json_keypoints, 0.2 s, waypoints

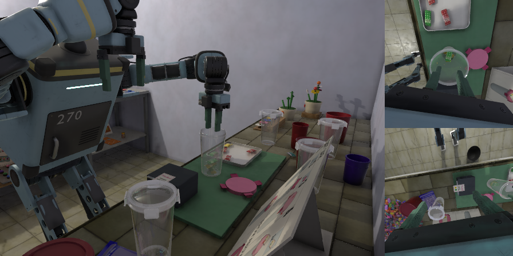R 423 -92 367, 0 0 -100, 0 100 0, 110. L 540 208 195, 1 0 -100, 93 -36 1, 37. Base. Camera 898 -572 450, -47 83 -29, 87 50 2
{"right": {"points": [422.3, -91.6, 487.0, 422.5, -157.1, 367.3, 422.6, -27.2, 366.7]}, "left": {"points": [539.2, 208.6, 315.3, 566.5, 198.0, 195.5, 513.5, 218.4, 195.1]}, "base": [0.0, 0.0, 0.000]}

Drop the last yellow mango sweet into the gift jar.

{"left": {"points": [538.2, 219.2, 320.3, 565.5, 208.6, 200.5, 512.6, 229.0, 200.1]}, "base": [-0.1, -0.1, 0.000]}
